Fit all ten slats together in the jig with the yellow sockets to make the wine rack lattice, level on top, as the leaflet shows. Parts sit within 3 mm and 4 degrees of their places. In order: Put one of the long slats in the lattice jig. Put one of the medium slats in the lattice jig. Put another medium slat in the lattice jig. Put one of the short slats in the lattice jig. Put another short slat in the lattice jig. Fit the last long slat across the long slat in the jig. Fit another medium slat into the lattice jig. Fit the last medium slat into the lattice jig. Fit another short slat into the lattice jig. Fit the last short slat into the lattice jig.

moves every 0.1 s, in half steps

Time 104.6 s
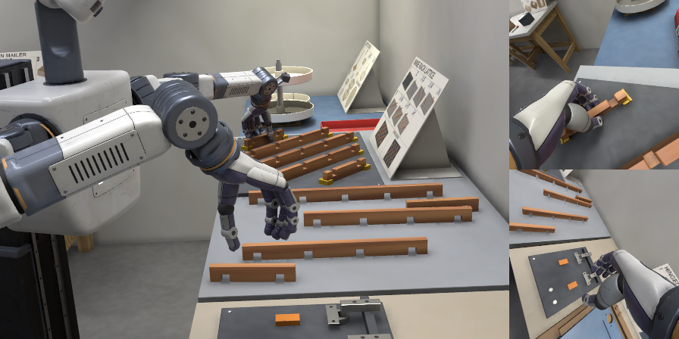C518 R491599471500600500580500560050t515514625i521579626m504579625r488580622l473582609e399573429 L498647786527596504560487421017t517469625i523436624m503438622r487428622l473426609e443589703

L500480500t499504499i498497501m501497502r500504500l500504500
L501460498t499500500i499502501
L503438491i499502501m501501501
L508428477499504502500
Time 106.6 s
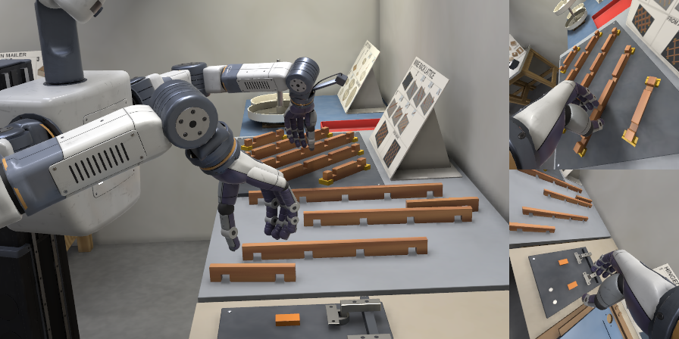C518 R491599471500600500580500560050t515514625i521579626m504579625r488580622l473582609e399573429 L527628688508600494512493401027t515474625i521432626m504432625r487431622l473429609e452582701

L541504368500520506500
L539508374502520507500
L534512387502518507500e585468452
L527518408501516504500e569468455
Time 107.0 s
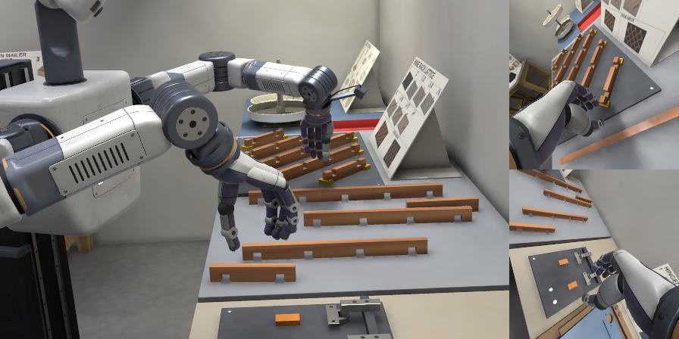C518 R491599471500600500580500560050t515514625i521579626m504579625r488580622l473582609e399573429 L535630663502600495498495400027t515474625i521432626m504432625r487431622l473429609e471576693

L520524433499510502500e551478463
L512528455499508502500e535494474
L506526477
L503516491
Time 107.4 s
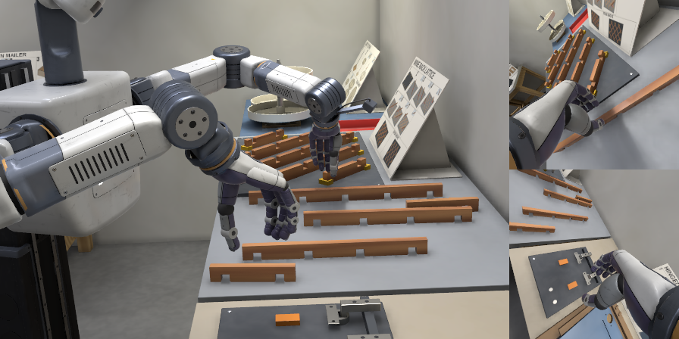C518 R491599471500600500580500560050t515514625i521579626m504579625r488580622l473582609e399573429 L538635652500600495492495400027t515474625i521432626m504432625r487431622l473429609e479573687

L503508499
L499502502
hold
hold
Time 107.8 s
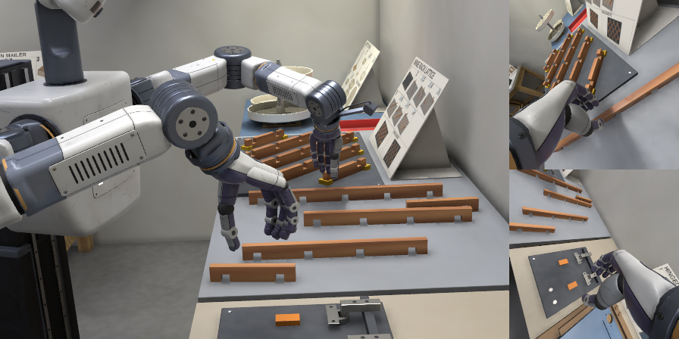C518 R491599471500600500580500560050t515514625i521579626m504579625r488580622l473582609e399573429 L538636652500600495492495400027t515474625i521432626m504432625r487431622l473429609e479573687

hold
L500512500
L500526500
L500544500
L501554498
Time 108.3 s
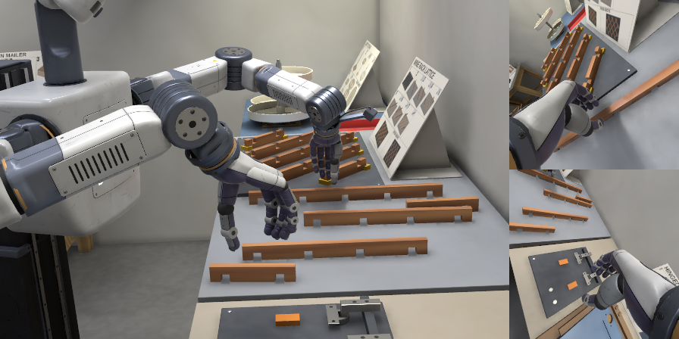C518 R491599471500600500580500560050t515514625i521579626m504579625r488580622l473582609e399573429 L538641652500600495492495400027t515474625i521432626m504432625r487431622l473429609e479574687

L500550500
L500540500
L500524500
L500512500
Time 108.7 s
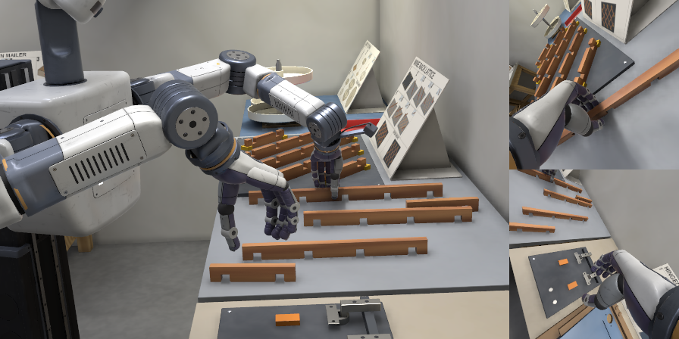C518 R491599471500600500580500560050t515514625i521579626m504579625r488580622l473582609e399573429 L538649652500600495492495400027t515474625i521432626m504432625r487431622l473429609e481576686

hold
hold
hold
Lt501485498i501505500m500506501
Lt502482497i501512497m500511496
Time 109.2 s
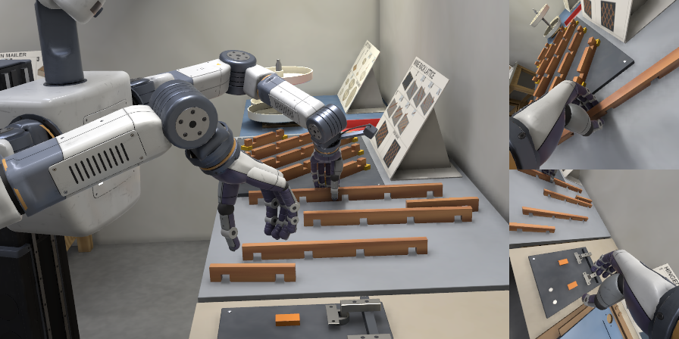C518 R491599471500600500580500560050t515514625i521579626m504579625r488580622l473582609e399573429 L538649652500600495492495400023t515471625i521433626m504433626r487431622l473429609e481577686

Lt502482497i500512497m500511496
Lt502481495i499511496m500511495
Lt502478492i499511496m501511495
Lt502476492
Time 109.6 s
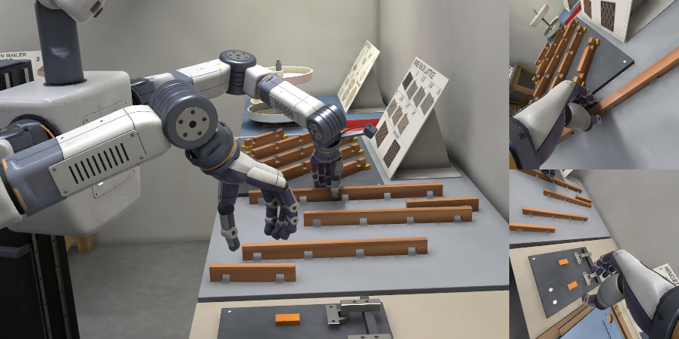C518 R491599471500600500580500560050t515514625i521579626m504579625r488580622l473582609e399573429 L538649652500600495492495400011t516464625i522438625m504439624r487431622l473429609e481576686

Lt501476491i499511496
hold
hold
L500482500
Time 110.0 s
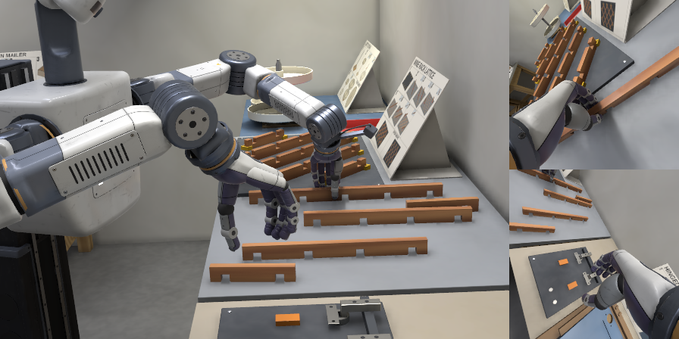C518 R491599471500600500580500560050t515514625i521579626m504579625r488580622l473582609e399573429 L538649652500600495492495400010t516464625i522438625m504439624r487431622l473429609e481576686

L500460500
L500432500
L497412503e487476508
L481398519500506500500
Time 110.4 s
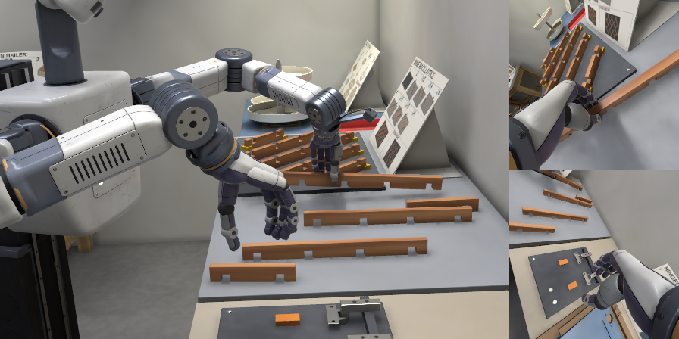C518 R491599471500600500580500560050t515514625i521579626m504579625r488580622l473582609e399573429 L538640652500600495492495400010t516464625i522438625m504439624r487431622l473429609e479574687

L460396541498514499500
L436420571496522499500
L422448593496528499500
L418472609496530499500
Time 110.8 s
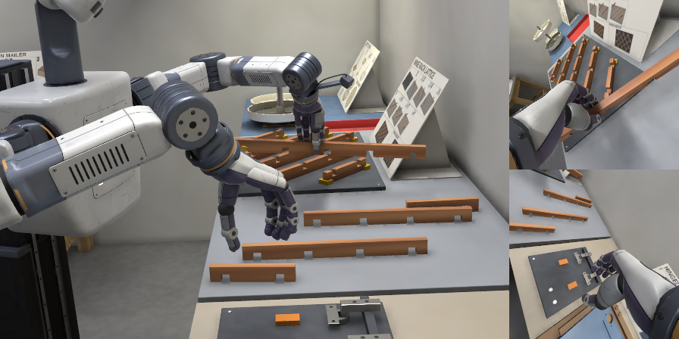C518 R491599471500600500580500560050t515514625i521579626m504579625r488580622l473582609e399573429 L527621665500600493479493403010t516464625i522438625m504439624r487431622l473429609e459579699

L423484615496530499500
L433492621496532499500
L442496626496532499500e359554509
L456500633496532499500e377540498
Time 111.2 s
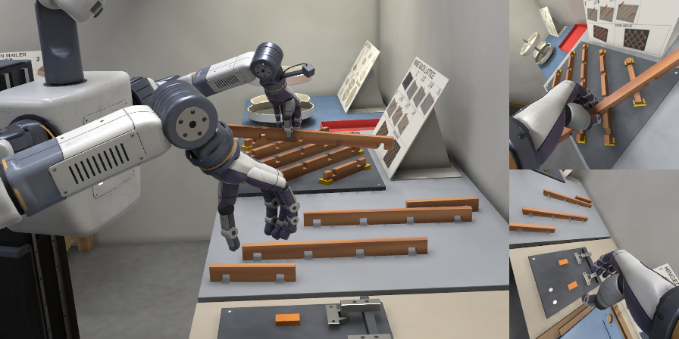C518 R491599471500600500580500560050t515514625i521579626m504579625r488580622l473582609e399573429 L513619689499599489458490410010t516464625i522438625m504439624r487431622l473429609e430593704

L470500638498532499500e412532492
L490502639498532499500e448522492
L508504639496532499500e478508496
L526510635496532499500e510498502
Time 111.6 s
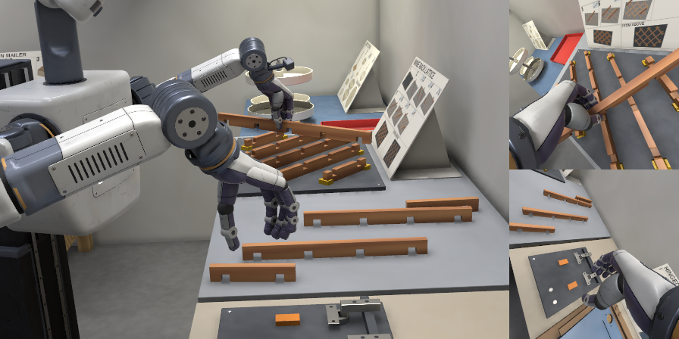C518 R491599471500600500580500560050t515514625i521579626m504579625r488580622l473582609e399573429 L509619717497599487439488422010t516464625i522438625m504439624r487431622l473429609e417597703

L539520627496532499500e535494504
L545532605496526499500
L542544579498520499500
L530548547501512498500
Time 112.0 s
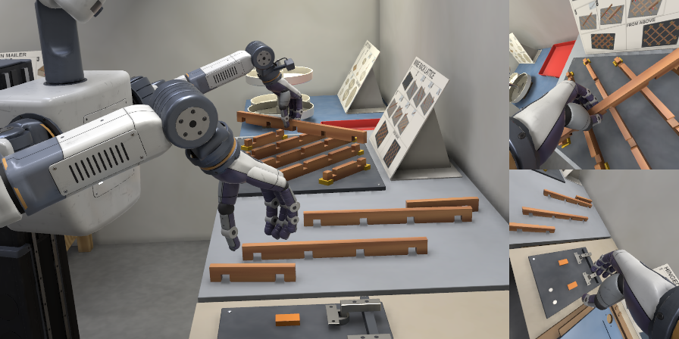C518 R491599471500600500580500560050t515514625i521579626m504579625r488580622l473582609e399573429 L516625739494599485426485435010t516464625i522438625m504439624r487431622l473429609e425595704

L518546521501508498500
L509532505
L506518500
hold
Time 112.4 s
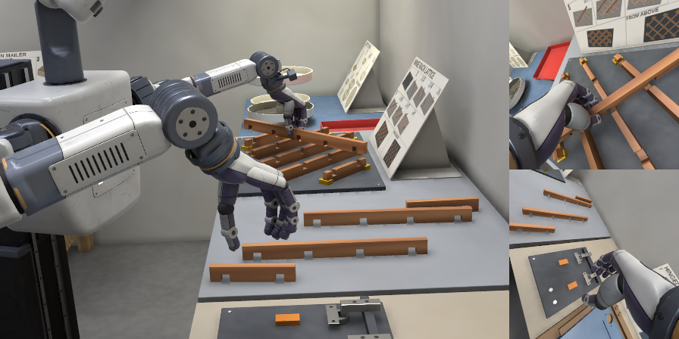C518 R491599471500600500580500560050t515514625i521579626m504579625r488580622l473582609e399573429 L518632742494599485423486438010t516464625i522438625m504439624r487431622l473429609e427595704

L503502499
hold
hold
hold
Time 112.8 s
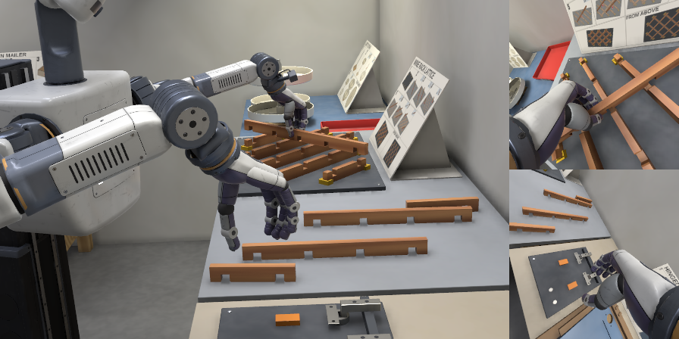C518 R491599471500600500580500560050t515514625i521579626m504579625r488580622l473582609e399573429 L519633742494599485423486437010t516464625i522438625m504439624r487431622l473429609e427595704

L498500499501500498500
L498502499501500496500
L496504499502500494500
L496504499504500495500
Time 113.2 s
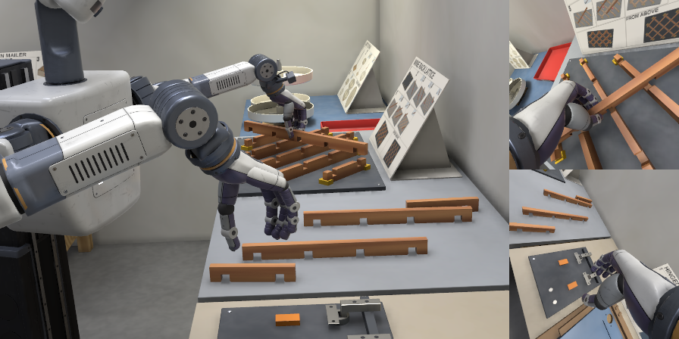C518 R491599471500600500580500560050t515514625i521579626m504579625r488580622l473582609e399573429 L518633742497599486423489437010t516464625i522438625m504439624r487431622l473429609e425596704

L498506499
L500508500501498498500
L500510500
L498512499
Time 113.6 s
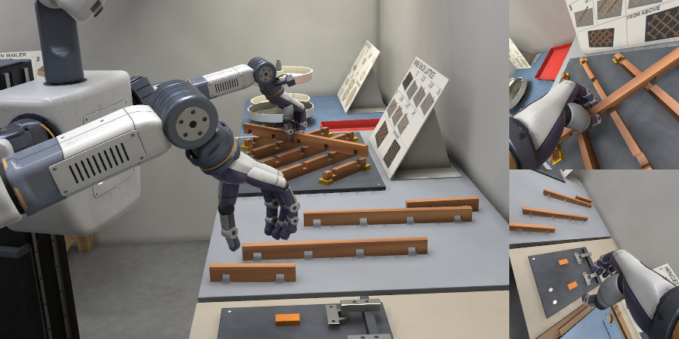C518 R491599471500600500580500560050t515514625i521579626m504579625r488580622l473582609e399573429 L518635742498599487423490436010t516464625i522438625m504439624r487431622l473429609e424597703

L498512499
L500510500
L500510500
L501510498e501508498
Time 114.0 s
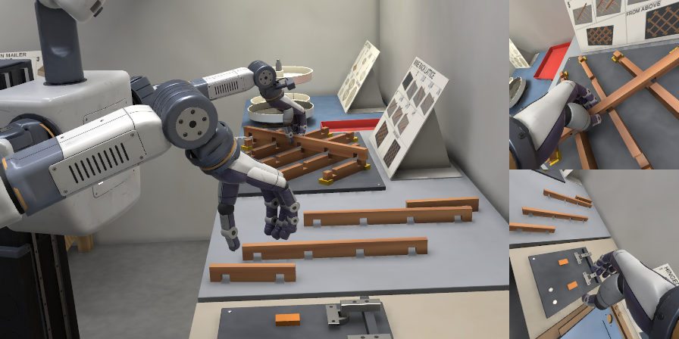C518 R491599471500600500580500560050t515514625i521579626m504579625r488580622l473582609e399573429 L518637742498599487423490437010t516464625i522438625m504439624r487431622l473429609e424597703

L500512500
L500510500
L500510500
L500510500
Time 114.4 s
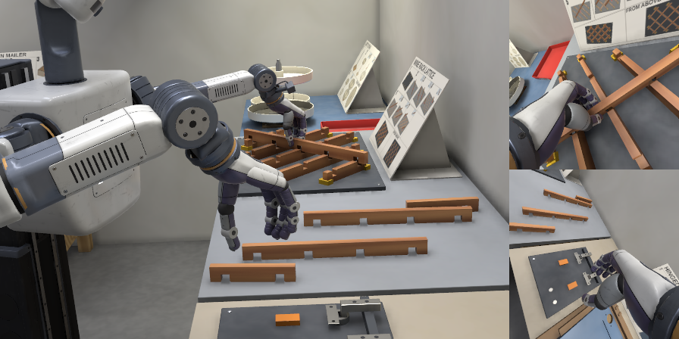C518 R491599471500600500580500560050t515514625i521579626m504579625r488580622l473582609e399573429 L518640742498599487423490437010t516464625i522438625m504439624r487431622l473429609e424598703

L500510500
L500510500
L500510500
L500510500
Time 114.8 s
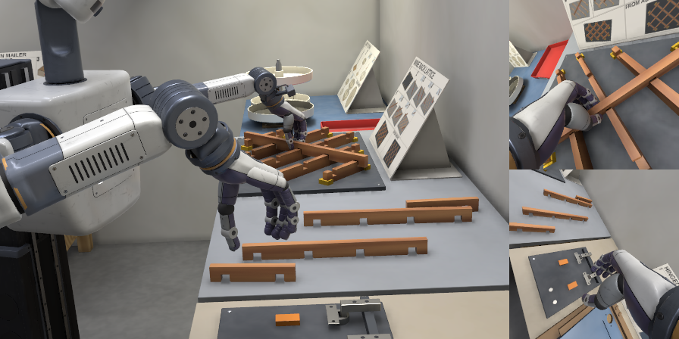C518 R491599471500600500580500560050t515514625i521579626m504579625r488580622l473582609e399573429 L518642742498599487423490437010t516464625i522438625m504439624r487431622l473429609e423598703

L500510500
L500510500
L500514500
L500512500
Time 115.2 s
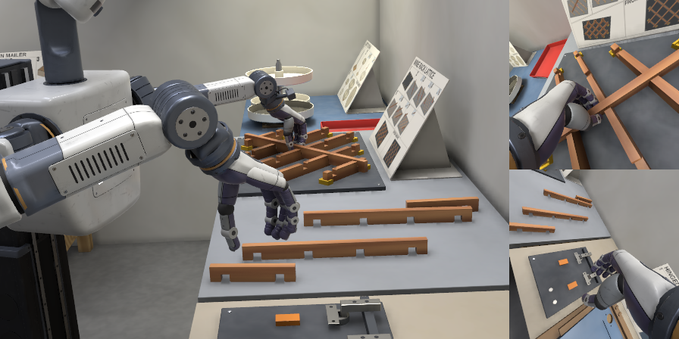C518 R491599471500600500580500560050t515514625i521579626m504579625r488580622l473582609e399573429 L518645742498599487423490437010t516464625i522438625m504439623r487431622l473429609e423599703

L500510500
L500510500
L500508500
hold
hold
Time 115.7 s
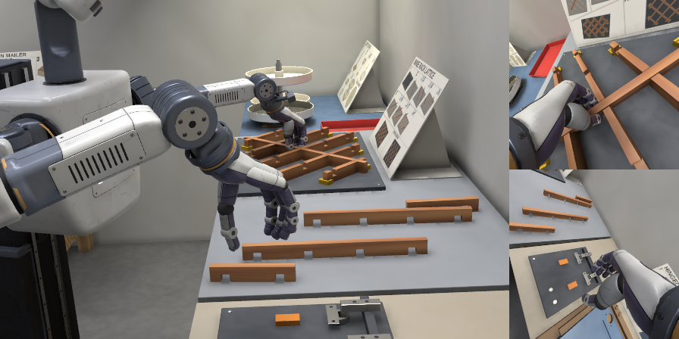C518 R491599471500600500580500560050t515514625i521579626m504579625r488580622l473582609e399573429 L518646742498599487423490437011t516464625i522438625m504439623r487431622l473429609e423599703

L500504500t500488496i500506498m500505498
Lt499500500i500500501m500501500
Lt500502500i500498500m500498500r500498500l500498500
L500502500t500504500i500496500m500496500r500495500l500495500
Lt500510499i500493499m500492500r500494500l500493500
L500496500m500493501r500498500l500498500
